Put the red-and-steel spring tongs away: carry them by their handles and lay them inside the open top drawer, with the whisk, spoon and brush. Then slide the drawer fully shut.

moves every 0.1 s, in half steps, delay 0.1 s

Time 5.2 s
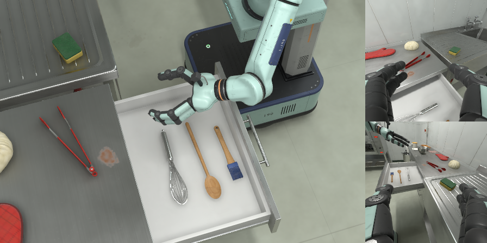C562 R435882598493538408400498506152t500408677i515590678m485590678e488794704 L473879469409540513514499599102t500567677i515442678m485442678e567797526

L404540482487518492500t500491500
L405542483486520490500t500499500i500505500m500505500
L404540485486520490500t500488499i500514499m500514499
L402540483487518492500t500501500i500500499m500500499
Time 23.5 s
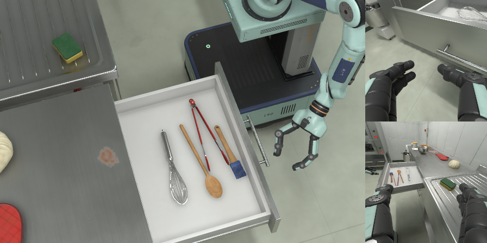C562 R435882598494538408400498506152t500408677i515590678m485590678e488794704 L576959458453564439421500562054t500539677i515462678m485462678e610826509

hold
L497500500
L482500495500502500500
L466500490
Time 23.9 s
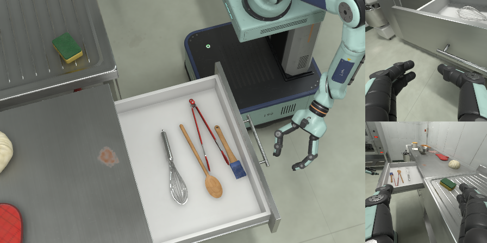C562 R435882598494538408400498506152t500408677i515590678m485590678e488794704 L575959458453564440421500562054t500539677i515462678m485462678e610826509

L458498485500502500500
L455498485500502500500
L445500485500502500500
L426498478500504500500
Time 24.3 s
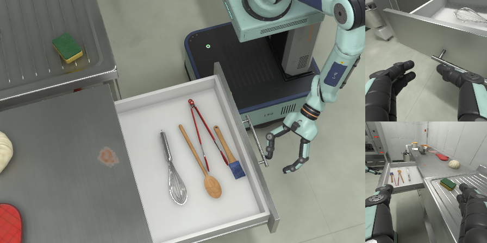C562 R435882598494538408400498506152t500408677i515590678m485590678e488794704 L567959456452564441422500563051t500536676i515462678m485462678e607826507

L412498472500504500500t500504501
L402498468498504501500t500505501
L399498468498504501500t500506501
L401498470500504500500t500507501
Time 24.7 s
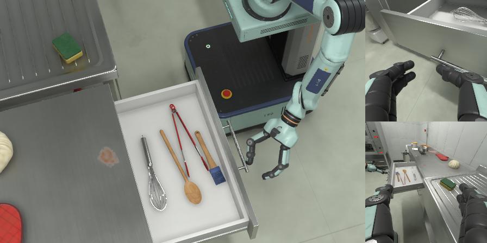C562 R435882598493538408400498506152t500408677i515590678m485590678e488794704 L549959450450564442425500566050t500535676i515462678m485462678e599827502

L403498470
L402496471500502500500t500507502
L401496470498504501500t500507502
L401496470500504503500t500508502
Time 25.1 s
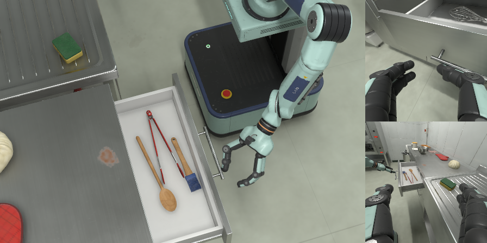C562 R435882598493538408400498506152t500408677i515590678m485590678e488794704 L529959444449565444426501568052t500537676i515462678m485462678e588829497

L401496470501504502500t500507501
L400496472500504500500
L400496472498504501500
L401496470498504501500
